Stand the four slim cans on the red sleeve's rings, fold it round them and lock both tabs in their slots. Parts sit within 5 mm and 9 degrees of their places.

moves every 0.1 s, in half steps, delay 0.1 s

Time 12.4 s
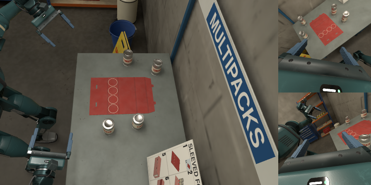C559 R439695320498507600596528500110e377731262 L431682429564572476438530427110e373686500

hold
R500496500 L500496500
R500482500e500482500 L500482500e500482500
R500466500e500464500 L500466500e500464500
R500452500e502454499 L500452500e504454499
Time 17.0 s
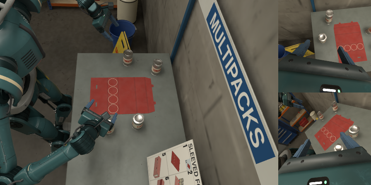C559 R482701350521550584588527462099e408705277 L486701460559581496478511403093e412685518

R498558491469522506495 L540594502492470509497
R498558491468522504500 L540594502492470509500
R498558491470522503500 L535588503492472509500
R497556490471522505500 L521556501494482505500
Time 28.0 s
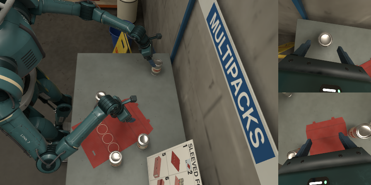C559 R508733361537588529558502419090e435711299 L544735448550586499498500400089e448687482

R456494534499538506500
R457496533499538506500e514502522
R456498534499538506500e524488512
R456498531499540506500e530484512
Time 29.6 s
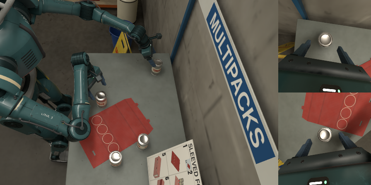C559 R470734388531594484454500411090e459698323 L544735449550586499498500400089e448687482

R500500500
R501506502500500500497
R506530498e504488489
R514556495500500500487e509478483
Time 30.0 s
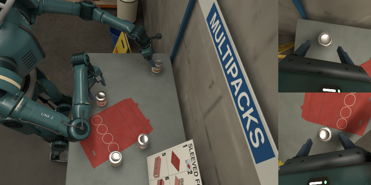C559 R470735388531594484453500411087e459698323 L544735448550586499498500400089e448687482

R518566491e511472481
R518562491e512474486
R514544492e508480491
R509526495e505488494
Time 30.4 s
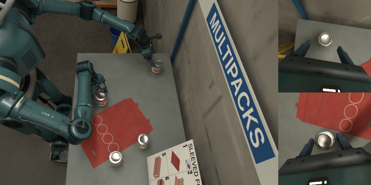C559 R474748386531594484453500412074e461693320 L544735449550586499498500400089e448687482

R503510498e503492498
R502502499
hold
R500500500501500502470
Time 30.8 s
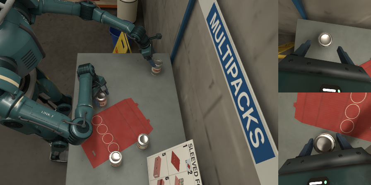C559 R474750386531594484453500412074e462691320 L544735448550586499498500400089e448687482

hold
hold
hold
hold
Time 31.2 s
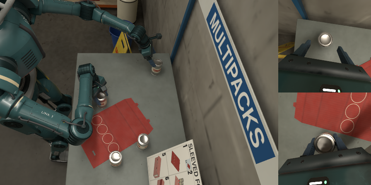C559 R475750386530594484453500412057e462691319 L544735448550586499498500400089e448687482

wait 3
R494470495500508500500
R483446485500518500500e511474494
R468452469502528499500e509470483
R454478450502534499500e501476469
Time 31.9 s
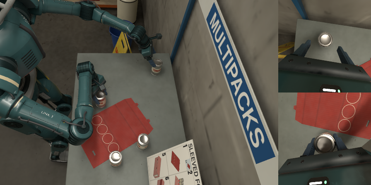C559 R473744384529594483448500415056e463689319 L544735448550586499498500400089e448687482

R452494438503536500500e494480456
R466498433503534500500e484488447
R497502424501530502500e475490431
R532502417501526502500e470482425
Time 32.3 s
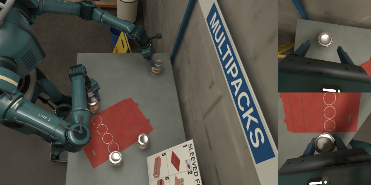C559 R464742372525594478429502430056e462685310 L544735448550586499498500400089e448687482

R563504428498522501500e476478440
R585504450497518500500e490480470
R599506474496516501500e507486502
R595504492496514501500e517492522
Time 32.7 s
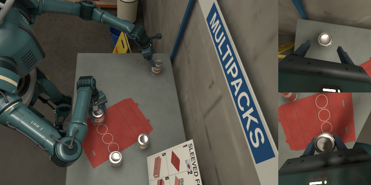C559 R476743358519594474418501443056e457681298 L544735448550586499498500400089e448687482

R561502501497508500500
hold
hold
R498498501
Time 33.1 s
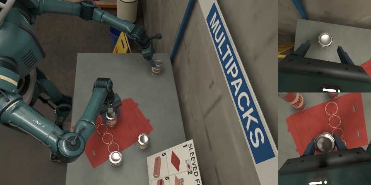C559 R489744357517594470414499449056e459680301 L544735448550587499498500400089e448687482

R497500500
R484502489
R470506478
R465508471
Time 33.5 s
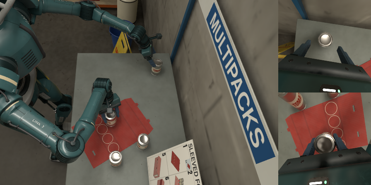C559 R488744357517594471414500449056e459680300 L544735448550586499498500400089e448687482

R462508471
R462508471
R466508473500502500500 L503504500
R478510484 L519524498
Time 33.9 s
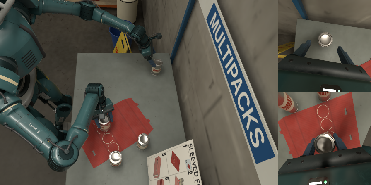C559 R480746350518594471414500449056e454681293 L544735448550586499498500400089e448687482

R492512496 L536546497500500500485
R500510500 L542558498
R503506500 L537554499
R500504500 L526540498
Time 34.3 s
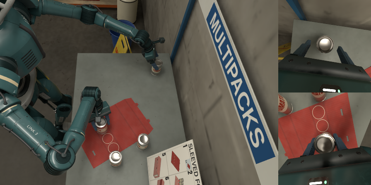C559 R477749348517594470414500449056e452682291 L550743448550587499498500400089e452688473

R498504501 L516524501
L507512502
R500500500
hold
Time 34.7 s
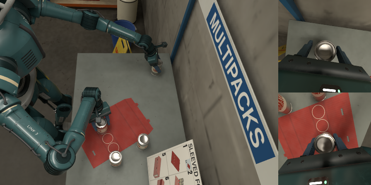C559 R477750348517594471414500449056e452682292 L553749448550587499498500400074e454687465

R500500500500500500521 L499500498500500500471
L500500500
hold
hold
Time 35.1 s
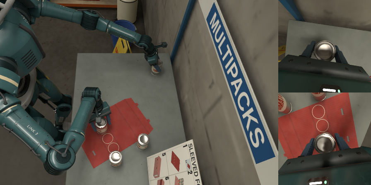C559 R477750348517594471414500449070e452682292 L553749448550587499498500400056e454687465

hold
hold
R498480507499484498504 L499464498500512500500
R495460514500470497507 L490430500500524500500
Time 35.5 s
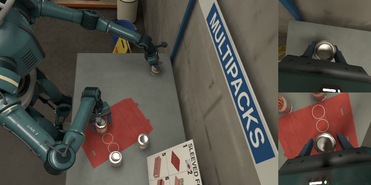C559 R477749348518594471414500448078e452682292 L553749448550587499498500400056e454687465

R493450518500464497500 L465428510500532500500
R492452519499464498503e507470492 L432450520500536500500
R494456522499464498500 L409472530498538501500
R497462525500464497500 L396484535498538501500
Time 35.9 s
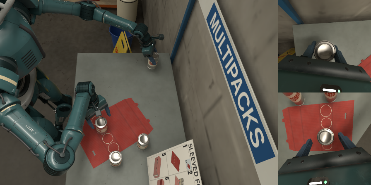C559 R476739352526593476431501428087e453677290 L544737451549587488474501403056e449687482

R500474523500464497500 L390490534498538501500
R502486516498464497504 L389492533500538500500
R501494512498464497500 L389492536500538500500
R503496513500462497500 L387490537498538501500
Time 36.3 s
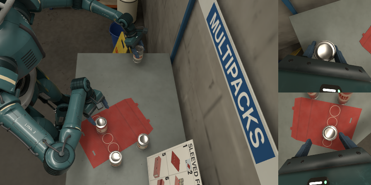C559 R476734356534593484453502412091e454674290 L521735458544587475449501414056e432688503

R503496513500462497500 L387490537498538501500
R503496513500464497503 L393490535498538501500
R501496514500464497500e495484491 L429494522498526501500
R502496516500464497500 L473496508500510500500
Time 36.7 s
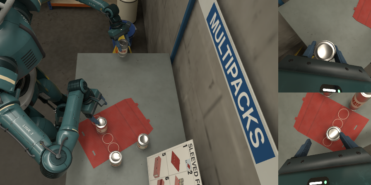C559 R477734359538592494479502402094e453672288 L498733466535587464429500430056e413683518

R504498515500464497500
R502500516499464498504 L502498499
R501498517499462496500
R502498519499462496500
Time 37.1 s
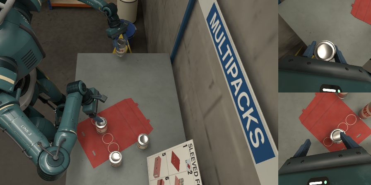C559 R477733362540591504506502400098e452670286 L497733466534587464427500431056e411682519

R502498516500464497500
R502500516499464498504
R499500516500464497500
R501498517500464497500e495486491
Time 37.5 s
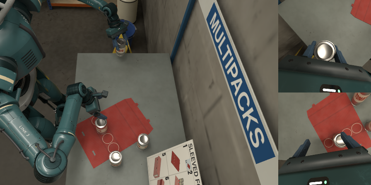C559 R477733366540591515533501406102e450669284 L497733466535587464427500431056e411682519

R501498517500464497500
R501498517500466497500
R500500510499476498500
R500498503
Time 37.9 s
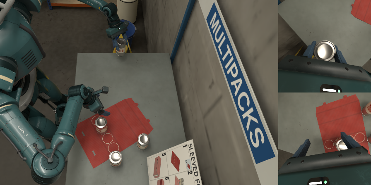C559 R477733369536590525556500417102e449667283 L497733466535587464427500431056e411682519

hold
hold
hold
B498497500
B495491500
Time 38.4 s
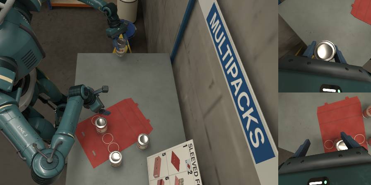C559 R477732369536590525557500418102e449666283 L497733466535587464427500431056e411682519

B492483500
B489477499
B487472499
B485468499
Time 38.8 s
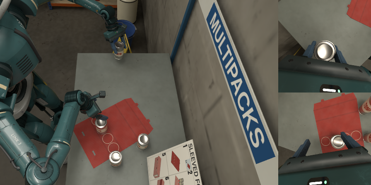C559 R474733361536590525557500418102e447666276 L494733458535587464427500431056e408682513

B484466499
B484466499
B485467500
B486469500
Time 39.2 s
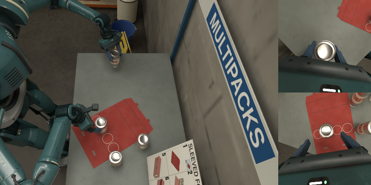C559 R469732346536590525557500418102e441666261 L489733442534587464427500432056e404682498

B487473499
B489479499
B492484500
B496491500
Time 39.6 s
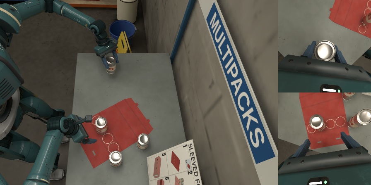C559 R464732335536590525557500418102e436666249 L485733431534587464427501432056e399682486

hold
hold
hold
R500500500
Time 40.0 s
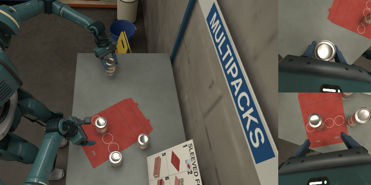C559 R464733334536590525557500418102e435666247 L485733430534587464427500432056e398682483

hold
hold
hold
R504536502
R511572504
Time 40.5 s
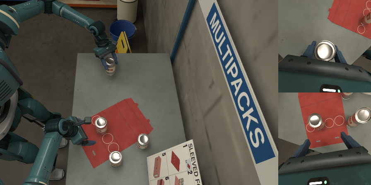C559 R464733333536590525557500418102e436666247 L485733429534587464427500432056e398682483

R512588506
R512586506e509540521
R512586506e510538525
R512580506
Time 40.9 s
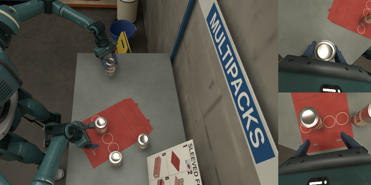C559 R466747334536590525557500418102e437675250 L485733429534587464427500432056e398682483

R508560504
R503538500
R500520500
R498514501
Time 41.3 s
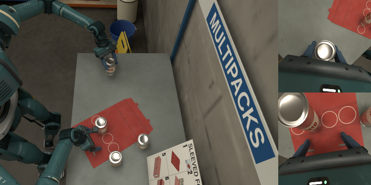C559 R469763335536590525557500418102e438681254 L485733429534587464427500432056e398682483

R496510505501502502500
R493510508501504502500
R485510517500508503500
R478510524500512503500
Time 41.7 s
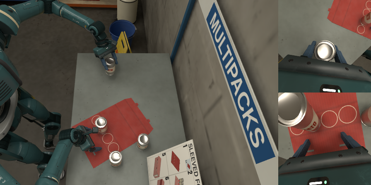C559 R468763336537590525556500417103e437682254 L484733429534587464427500432056e398682483

R470510533500516503500
R467512538501518502500
R463512544500520503500e513536546
R461512548500522503500e516538556
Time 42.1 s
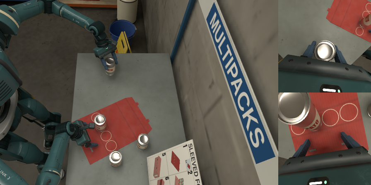C559 R464763342540589521547499412102e439688260 L485733429534587464427500432056e398682483

R458512550500524503500e512542561
R459512552500524503500
R459512552500524503500
R460512549501524504500
